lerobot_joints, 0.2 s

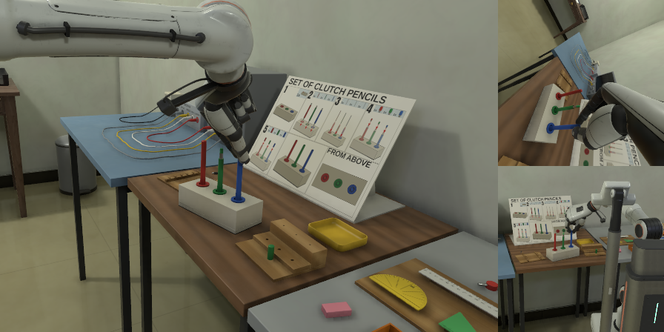R joints -18 -13 103 23 68 -119, 507 277 156, 50 12 -86, -11 99 8, 0, tips 22 53 176, 23 79 178, 9 64 89, -14 61 79, -31 59 72. Torso joints 162. Camera 249 -454 388, 34 89 -32, 94 -34 6
{"j1.pos": -18.0, "j2.pos": -12.8, "j3.pos": 103.2, "j4.pos": 22.8, "j5.pos": 67.8, "j6.pos": -118.9, "grip.pos": 0, "thumb_x.pos": 21.5, "thumb_y.pos": 52.7, "thumb_z.pos": 176.3, "index_x.pos": 22.8, "index_y.pos": 79.2, "index_z.pos": 178.1, "middle_x.pos": 9.2, "middle_y.pos": 64.3, "middle_z.pos": 88.7, "ring_x.pos": -14.3, "ring_y.pos": 61.5, "ring_z.pos": 79.1, "little_x.pos": -31.4, "little_y.pos": 59.2, "little_z.pos": 71.9, "t1.pos": 161.8}

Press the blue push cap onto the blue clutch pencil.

{"j1.pos": -18.0, "j2.pos": -12.8, "j3.pos": 103.2, "j4.pos": 22.8, "j5.pos": 67.8, "j6.pos": -118.9, "grip.pos": 1, "thumb_x.pos": 21.3, "thumb_y.pos": 49.8, "thumb_z.pos": 176.6, "index_x.pos": 22.4, "index_y.pos": 82.3, "index_z.pos": 178.4, "middle_x.pos": 9.2, "middle_y.pos": 64.3, "middle_z.pos": 88.5, "ring_x.pos": -14.5, "ring_y.pos": 61.9, "ring_z.pos": 78.9, "little_x.pos": -30.9, "little_y.pos": 59.1, "little_z.pos": 71.8, "t1.pos": 161.7}
